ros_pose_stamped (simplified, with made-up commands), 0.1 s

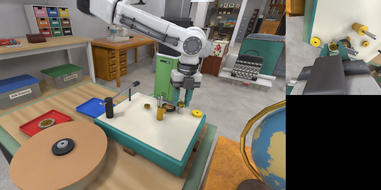R 513 415 920, 0 0 -100, 68 -73 0, 33. Base. Camera 981 618 1208, -67 -57 -47, -66 75 4
pose: {position: {x: 0.5133, y: 0.4148, z: 0.9195}, orientation: {x: 0.931, y: 0.365, z: -0.001, w: 0.000}}
gripper: {position: 0.0332}
base: {forward: 0.0000, left: 0.0000, turn_left: 0.000}

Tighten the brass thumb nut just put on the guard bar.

pose: {position: {x: 0.5129, y: 0.4146, z: 0.9200}, orientation: {x: 0.813, y: 0.582, z: 0.000, w: 0.000}}
